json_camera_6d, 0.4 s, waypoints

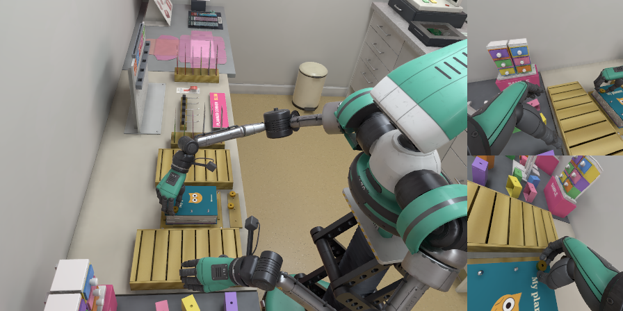R -199 176 1243, -8 75 66, -48 55 -68, 19, tips 15 30 124, 24 67 125, 6 61 126, -10 40 66, -22 39 59. L -65 279 940, -17 26 95, 98 -4 18, 96, tips 15 12 123, 21 -106 124, 4 -106 125, -13 -107 122, -28 -104 102. Base. Camera 1001, 9 -75 -65
{"right": {"position": [-0.199, 0.176, 1.243], "rotation": [0.875, 0.371, -0.312, -0.478, 0.552, -0.683], "gripper": 0.019, "thumb": [0.015, 0.030, 0.124], "index": [0.024, 0.067, 0.125], "middle": [0.006, 0.061, 0.126], "ring": [-0.010, 0.040, 0.066], "little": [-0.022, 0.039, 0.059]}, "left": {"position": [-0.065, 0.279, 0.940], "rotation": [-0.082, -0.966, 0.245, 0.983, -0.037, 0.182], "gripper": 0.096, "thumb": [0.015, 0.012, 0.123], "index": [0.021, -0.106, 0.124], "middle": [0.004, -0.106, 0.125], "ring": [-0.013, -0.107, 0.122], "little": [-0.028, -0.104, 0.102]}, "base": [0.000, 0.000, 0.000]}

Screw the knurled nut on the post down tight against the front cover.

{"right": {"position": [-0.197, 0.178, 1.242], "rotation": [0.322, 0.648, -0.690, -0.943, 0.158, -0.292], "gripper": 0.001, "thumb": [0.017, 0.045, 0.119], "index": [0.023, 0.058, 0.123], "middle": [0.005, 0.053, 0.121], "ring": [-0.010, 0.040, 0.063], "little": [-0.021, 0.039, 0.057]}, "left": {"position": [-0.065, 0.279, 0.940], "rotation": [-0.082, -0.966, 0.246, 0.982, -0.037, 0.183], "gripper": 0.096, "thumb": [0.015, 0.012, 0.123], "index": [0.021, -0.106, 0.124], "middle": [0.004, -0.106, 0.125], "ring": [-0.013, -0.107, 0.122], "little": [-0.028, -0.104, 0.102]}, "base": [0.000, 0.000, 0.000]}
